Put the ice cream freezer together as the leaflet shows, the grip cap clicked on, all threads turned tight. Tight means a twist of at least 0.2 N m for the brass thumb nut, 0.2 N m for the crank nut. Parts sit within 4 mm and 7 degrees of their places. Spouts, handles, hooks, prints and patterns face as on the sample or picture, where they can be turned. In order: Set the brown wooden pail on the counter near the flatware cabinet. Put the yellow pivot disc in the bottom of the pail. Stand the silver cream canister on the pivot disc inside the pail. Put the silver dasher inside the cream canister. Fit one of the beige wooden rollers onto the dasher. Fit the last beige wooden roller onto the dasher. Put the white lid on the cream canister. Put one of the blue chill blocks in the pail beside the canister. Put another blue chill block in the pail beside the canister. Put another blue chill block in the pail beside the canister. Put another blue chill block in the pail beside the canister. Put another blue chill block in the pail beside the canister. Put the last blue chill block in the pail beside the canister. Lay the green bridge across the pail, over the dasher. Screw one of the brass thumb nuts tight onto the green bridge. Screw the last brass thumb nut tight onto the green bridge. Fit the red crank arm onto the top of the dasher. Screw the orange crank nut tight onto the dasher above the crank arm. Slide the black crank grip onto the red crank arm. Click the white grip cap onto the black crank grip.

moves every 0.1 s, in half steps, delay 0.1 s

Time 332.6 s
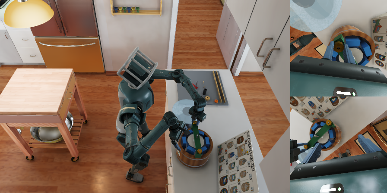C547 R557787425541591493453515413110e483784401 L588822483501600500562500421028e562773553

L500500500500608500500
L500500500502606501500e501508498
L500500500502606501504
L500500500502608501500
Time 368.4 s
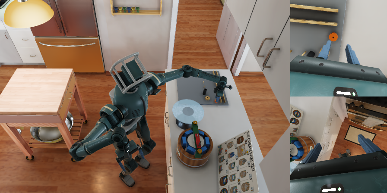C547 R485787389533591473416515447110e408782405 L657862576500600498484498401044e585798597

L508516514
L503504504
L501500498500500500500
hold
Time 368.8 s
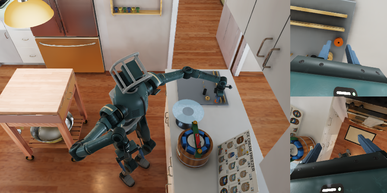C547 R485787389533591473416515447110e408782405 L659865579500600499487499401044e586800595

L500500500
hold
L500506500500498500500
L500516500500496500500
L500528500500496500500
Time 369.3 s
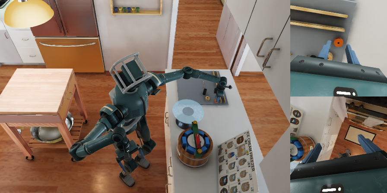C547 R485787389533591473416515447110e408782405 L659866579500600498488498401044e586800594

L502534501
L500530500
L500520500
L500508500
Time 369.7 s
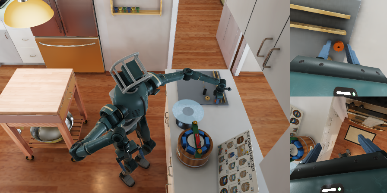C547 R485787389533591473416515447110e408782405 L659872579500600498490499401044e586803593

L500502500
hold
L500500500500500500477
hold
hold
